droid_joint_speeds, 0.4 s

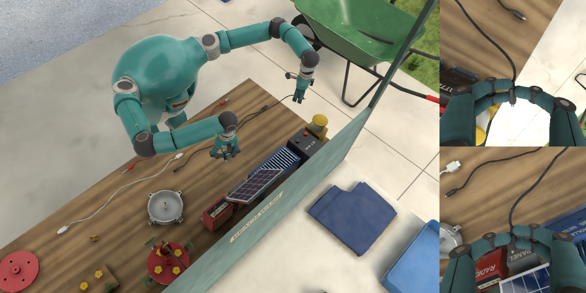R joints 122 52 -69 89 103 -100 1, 527 -84 146, 0 1 -100, 43 90 1, 3, tips 0 -11 128, 12 8 130, -12 10 130. L joints 108 88 -64 90 102 -102 -36, 523 384 146, 2 0 -100, -42 91 -1, 4, tips 0 11 128, 12 -9 130, -12 -10 130. Torso joints 386. Base. Camera 1081 -726 1459, -38 42 -83, 69 73 5

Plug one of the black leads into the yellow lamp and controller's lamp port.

[-0.10, -0.28, -0.04, -0.18, -0.17, 0.11, -0.64, 1.00, 0.000, 0.000, 0.000, 0.000, 0.000, 0.000, 0.000, 0.000, 0.000, -0.17, -0.11, 0.00, 0.04, -0.08, 0.18, -0.61, 1.00, 0.000, 0.000, 0.000, 0.000, 0.000, 0.000, 0.000, 0.000, 0.000, 0.000, 0.000, 0.000, 0.000]
